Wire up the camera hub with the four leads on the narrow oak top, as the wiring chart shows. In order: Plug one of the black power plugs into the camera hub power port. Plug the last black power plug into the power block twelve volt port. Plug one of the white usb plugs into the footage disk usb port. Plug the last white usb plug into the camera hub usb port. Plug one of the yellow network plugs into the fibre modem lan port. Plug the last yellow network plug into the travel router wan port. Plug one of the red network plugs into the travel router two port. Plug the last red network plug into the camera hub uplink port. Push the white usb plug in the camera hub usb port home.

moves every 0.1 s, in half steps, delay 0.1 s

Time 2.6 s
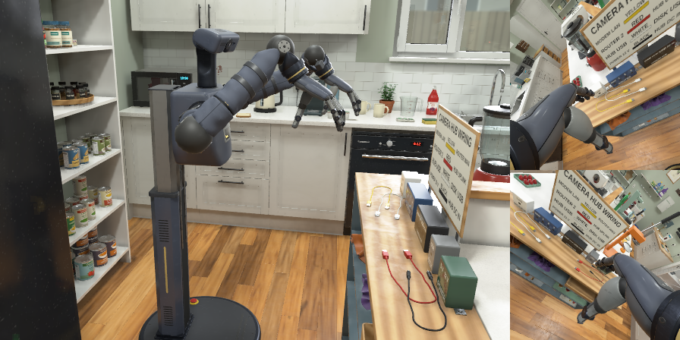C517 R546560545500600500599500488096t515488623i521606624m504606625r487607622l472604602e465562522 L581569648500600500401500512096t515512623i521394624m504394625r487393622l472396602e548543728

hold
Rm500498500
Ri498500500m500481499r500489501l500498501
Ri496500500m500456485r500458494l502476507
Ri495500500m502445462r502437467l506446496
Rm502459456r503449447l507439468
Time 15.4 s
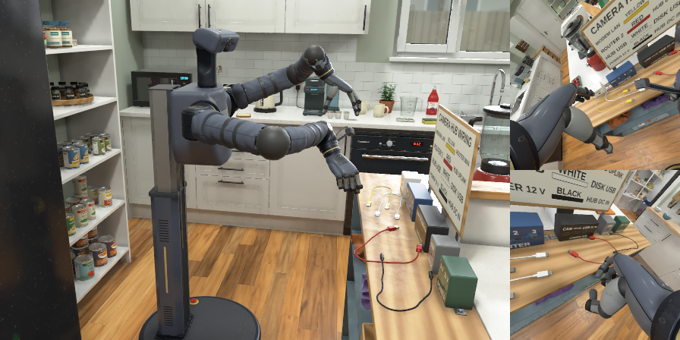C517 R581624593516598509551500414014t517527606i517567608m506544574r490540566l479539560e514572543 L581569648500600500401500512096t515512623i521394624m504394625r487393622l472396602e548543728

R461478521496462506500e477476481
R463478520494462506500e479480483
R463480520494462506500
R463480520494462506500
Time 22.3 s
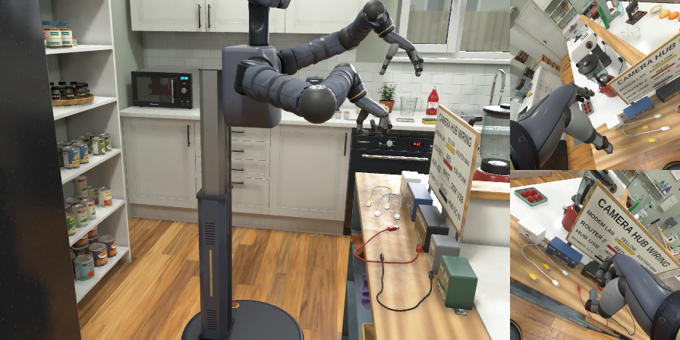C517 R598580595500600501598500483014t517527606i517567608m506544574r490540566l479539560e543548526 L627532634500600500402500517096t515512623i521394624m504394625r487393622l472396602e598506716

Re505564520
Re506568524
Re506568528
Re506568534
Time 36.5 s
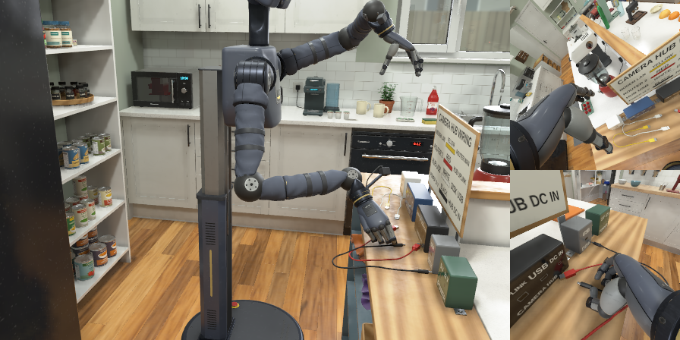C517 R608648547553585501502500400007t517531606i518563608m507543574r490540566l478540559e502610562 L627532634500600500402500517096t515512623i521394624m504394625r487393622l472396602e598506716

R506524500500500498500
R500514500
hold
hold
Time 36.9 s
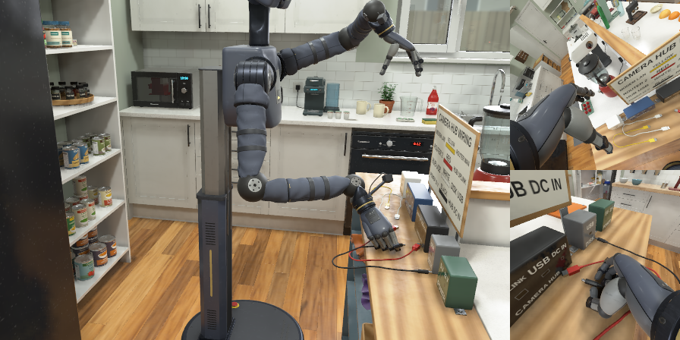C517 R609652547553584501502500400007t518531606i518563608m507543574r490540566l478540559e503611563 L627532634500600500402500517096t515512623i521394624m504394625r487393622l472396602e598506716

R500504500
Rt500504500i500496500
hold
R500502500i501495500
Rt500503500i501495500
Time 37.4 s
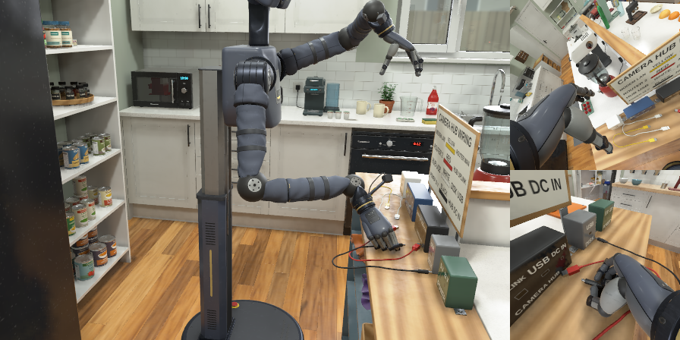C517 R609652547553585501502500400002t518534606i518559607m507543574r490540566l478540559e503611563 L627532634500600500402500517096t515512623i521394624m504394625r487393622l472396602e598506716

hold
Rt500498500i500499500
Rt501508496i502491495m500500498r500500499l501500499
Rt502518489i504482488m500500497r500500497l501500498
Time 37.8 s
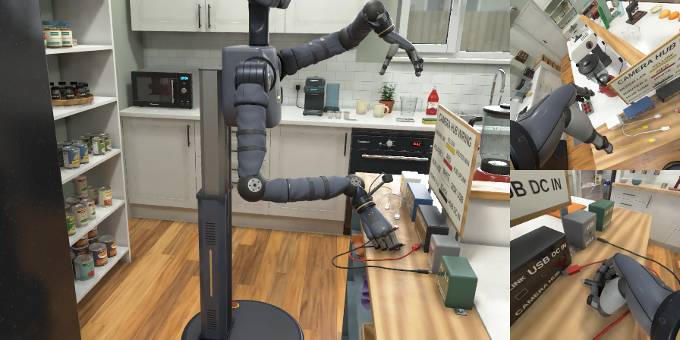C517 R609652547553585501502500400000t518535606i519556607m507543574r490540566l478540559e503611563 L627532634500600500402500517096t515512623i521394624m504394625r487393622l472396602e598506716

Rt503525483i505477482m500500497l501500497
Rt503525483m500500497r500500497
Rt503523485i505479484m500500497r500500497l500500498
R500498500t504524483i506477482m500500497r500500497l500500498
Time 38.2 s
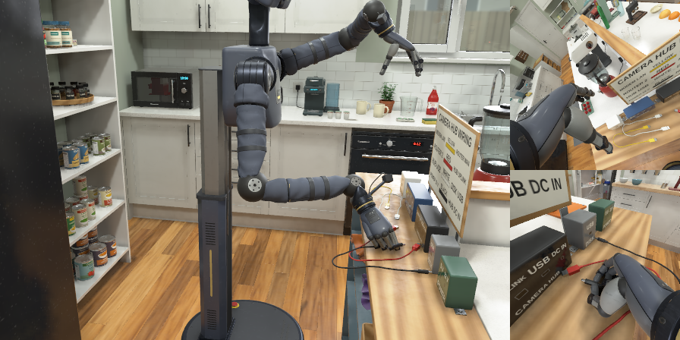C517 R609652547553585501502500400000t518537606i519556608m507543569r490540561l479540556e503611563 L627532634500600500402500517096t515512623i521394624m504394625r487393622l472396602e598506716

R500486500m500500497r500500497l500500498
R500468500t503523484i505478483m500500497r500500497l500501498
R502446500500506500500t502519487i504481486m500500497l500501498e511496491
R506434502500514500500t502515490i504484489m500500497r500501497l500501498e524498498
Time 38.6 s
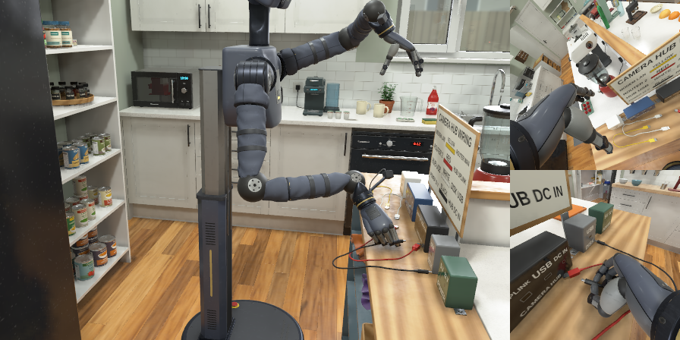C517 R610644547553585499499500400000t518537606i519556608m507543566r491540558l479541553e504610562 L627532634500600500402500517096t515512623i521394624m504394625r487393622l472396602e598506716

R514454501500520500500t501512492i503487491m500500497l500501498
R520486501500522500500t502515490i504484489l500501498
R522512499500518500500t501515491i503485490m500501498r499501499
R518522499500514500500t501511494i503488493
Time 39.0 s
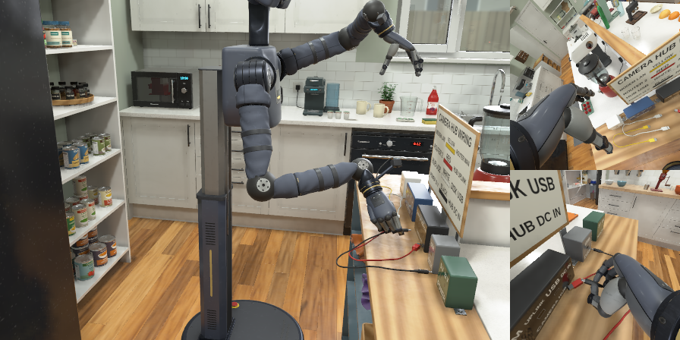C517 R613641546553585493486500401000t518536606i519556608m507544563r490541556l478542551e512611566 L627532634500600500402500517096t515512623i521394624m504394625r487393622l472396602e598506716

R510516499m500502499r499502499
hold
hold
hold
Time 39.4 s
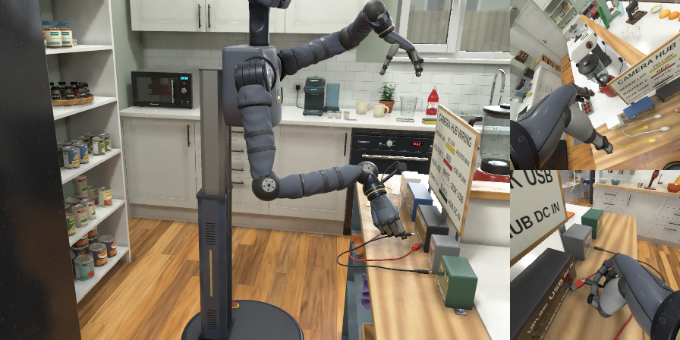C517 R614643546553585491483500402000t518536606i518556608m507545562r490542555l478542551e514612568 L627532634500600500402500517096t515512623i521394624m504394625r487393622l472396602e598506716

R508500497500500504500
R516500495500502506500
R522500495500502506500
R520498495500502504500
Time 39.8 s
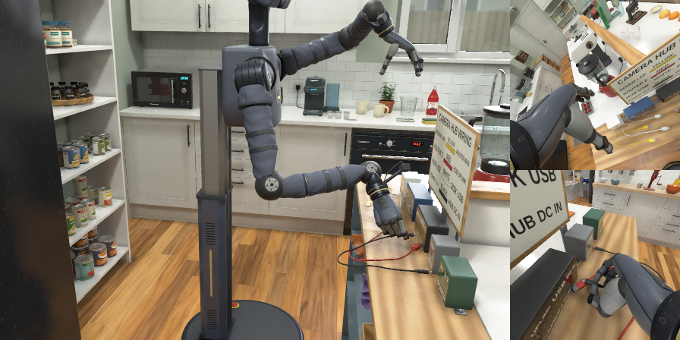C517 R617643545550586491482500402000t518536606i519556608m507545562r490542555l478542551e518611568 L627532634500600500402500517096t515512623i521394624m504394625r487393622l472396602e598506716

R512498497
hold
hold
R504500500
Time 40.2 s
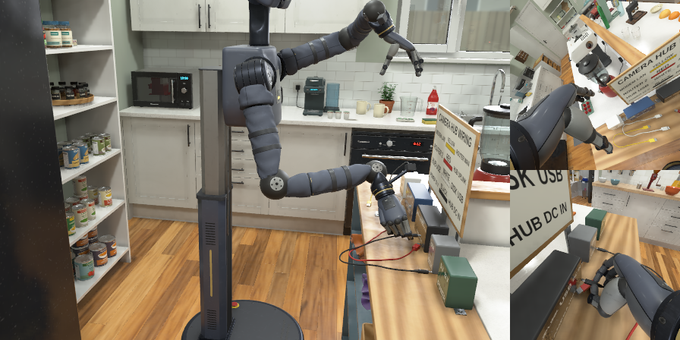C517 R619643545549587490481500402000t518536606i519556608m507545562r490542555l478542551e520611569 L627532634500600500402500517096t515512623i521394624m504394625r487393622l472396602e598506716

R510500499
R512500499
R510500497
R510498497
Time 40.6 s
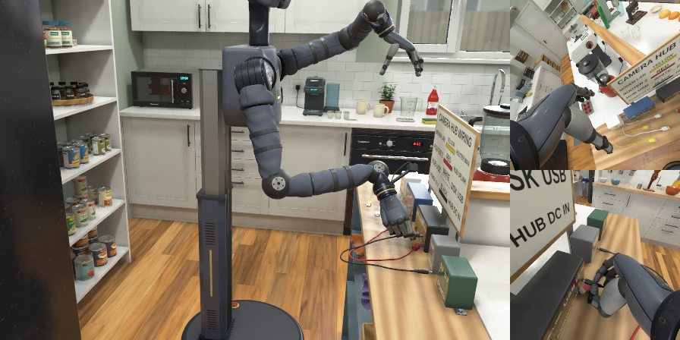C517 R621643545549587490481500402000t518536606i519556608m507545562r490542555l478542551e522610569 L627532634500600500402500517096t515512623i521394624m504394625r487393622l472396602e598506716

R508498499
R506498500t502514492i503486491m500500501r500501500
Rt503517490i504483488
Rt503519488i504481486
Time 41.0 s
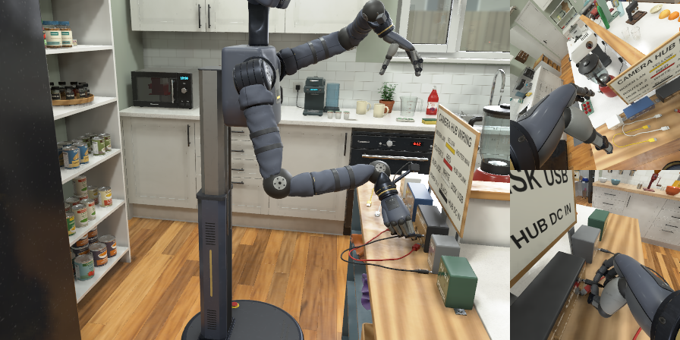C517 R621643545549587490481500402000t517536606i519556608m507545563r490543556l478542551e522610569 L627532634500600500402500517096t515512623i521394624m504394625r487393622l472396602e598506716

Rt503521486i505479484
Rt504524482i506477480
R506498500
R508498501
R510496501
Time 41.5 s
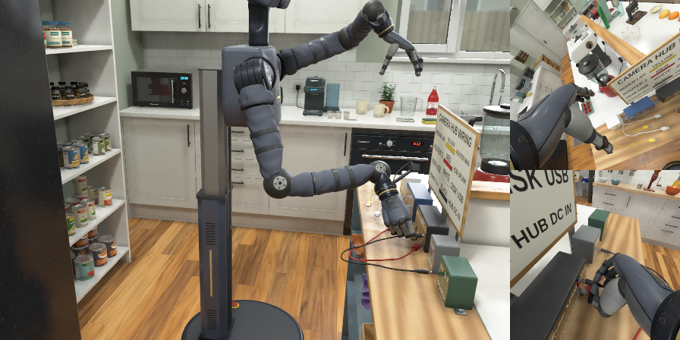C517 R621643545549587490481500402000t517537606i518556608m507545563r490543556l478542551e523610569 L626532634500600500402500517096t515512623i521394624m504394625r487393622l472396602e598506716

R512496501
R516496501
R516496501
R518494501
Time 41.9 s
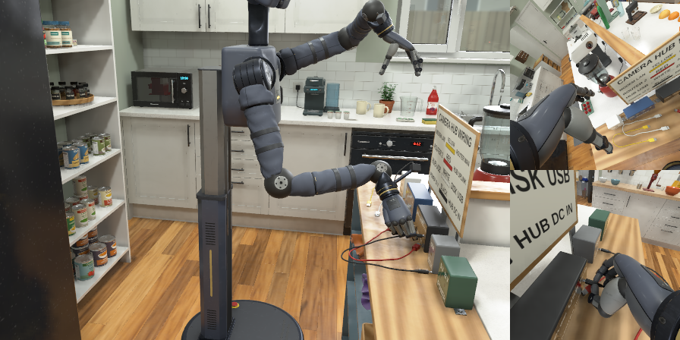C517 R622643545548587490481500402000t517537606i518556608m507545563r490543556l478542551e524610569 L626531634500600500402500517096t515512623i521394624m504394625r487393622l472396602e598506716

R520496501
R522494501
R522494503
R518494505
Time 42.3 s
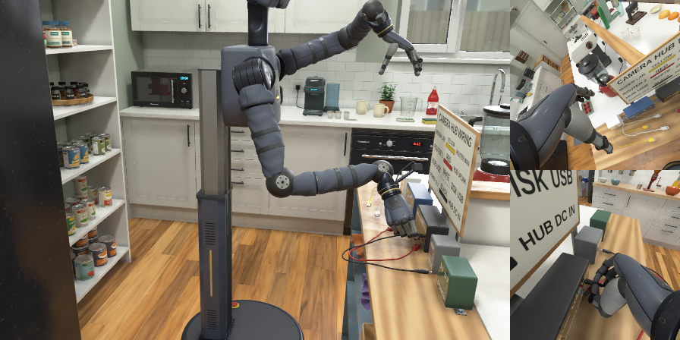C517 R623643544548587490480500402000t516537605i518557608m507545563r490543556l478542551e525610570 L626531634500600500402500517096t515512623i521394624m504394625r487393622l472396602e598506716

hold
R516492505
hold
hold
R505492508e497498492
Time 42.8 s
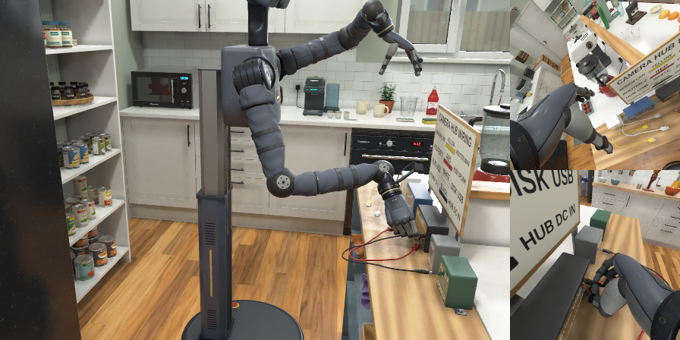C517 R623643545548587490480500402000t516537605i518557608m507545563r490543556l478542551e525610570 L626531634500600500402500517096t515512623i521394624m504394625r487393622l472396602e598506716

R495492508t505523484i506476480
R495492508
hold
hold
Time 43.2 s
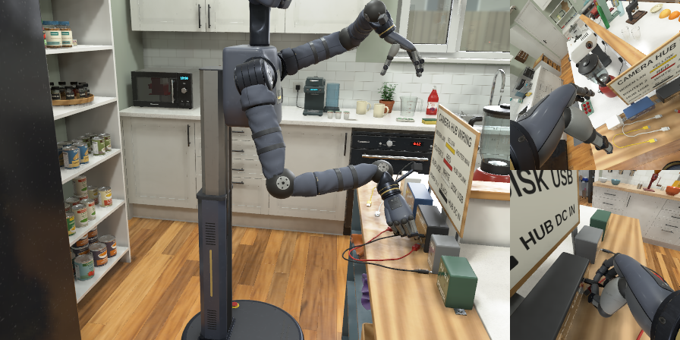C517 R623643545548587490481500402000t518538606i518557609m507545563r490543556l478542551e524610569 L627532633500600500401500517096t515512623i521394624m504394625r487393622l472396602e598506716

hold
R500498504t503518488i505480485
R500500502t501506497i502492496
R500498502t500499500i500501500
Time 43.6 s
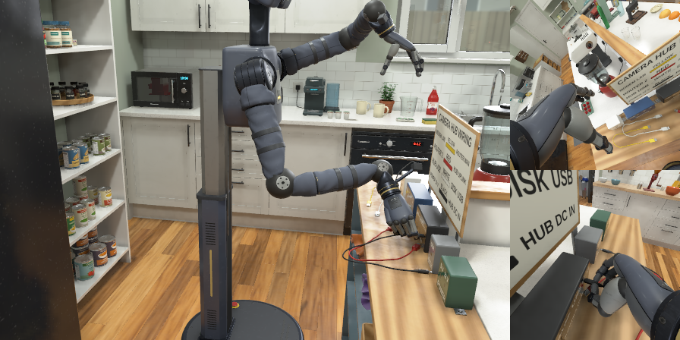C517 R623643545548587490481500402000t518538606i518557609m507545563r490543556l478542551e524610569 L627532634500600500402500517096t515512623i521394624m504394625r487393622l472396602e598506716

R500496502t500498500i500502500
R494480502t499497500i499503500
R486464503t499496500i499503500
R482456501i500503499m500499502r500499502l500499501
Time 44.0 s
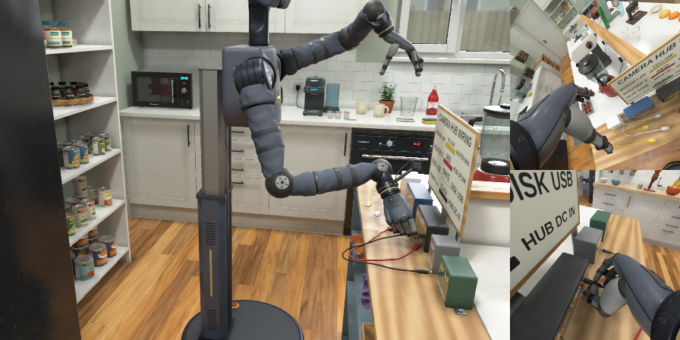C517 R622640545549587491481500402002t518535606i518560609m507545563r490543556l478542551e523610568 L627532634500600500402500517096t515512623i521394624m504394625r487393622l472396602e598506716

R484460503m500498506r500498504l500498504
R490476503i500500499m500498507r500497505l500499503
R496492500m500499507r500499506l501499505
Rm499500505
